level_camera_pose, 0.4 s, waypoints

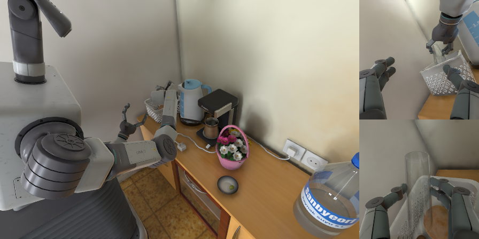R -135 624 1036, 8 38 92, 83 49 -27, 41, tips 0 -31 145, 12 27 146, -12 26 146. L -306 651 876, 43 -42 80, 84 50 -19, 100, tips 0 59 145, 12 -58 147, -12 -58 147. Camera 775, -5 64 76, 100 8 0
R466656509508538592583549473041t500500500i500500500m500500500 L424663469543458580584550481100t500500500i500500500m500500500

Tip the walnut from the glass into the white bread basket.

R466656509508538592583549473027t500527491i500479494m500478493 L424663469543459580584551481100i500500499m500500499
